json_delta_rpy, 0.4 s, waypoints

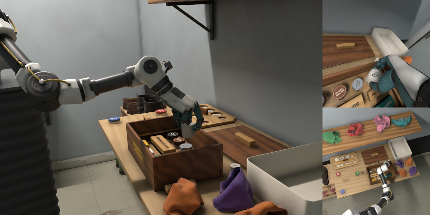R 493 -616 138, 18 12 -98, 51 -86 -1, 37, tips 15 20 124, 24 71 125, 6 72 125, -10 42 56, -22 41 51. Base. Camera -71 -1401 476, 49 83 -27, 85 -52 -6

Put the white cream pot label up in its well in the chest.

{"arm": {"position": {"x": 1.0, "y": -20.4, "z": -69.1}, "rotation": {"roll": -0.2, "pitch": 0.1, "yaw": -5.4}, "grip": 0.23, "thumb": {"thumb_x": 0.9, "thumb_y": 14.1, "thumb_z": -2.4}, "index": {"index_x": -1.1, "index_y": -8.7, "index_z": -1.9}, "middle": {"middle_x": 0.1, "middle_y": -6.1, "middle_z": -1.7}, "ring": {"ring_x": -0.1, "ring_y": 0.2, "ring_z": -0.2}, "little": {"little_x": 0.5, "little_y": -0.4, "little_z": 0.4}}, "base": {"forward": 0.1, "left": -0.1, "turn_left": 0.0}}
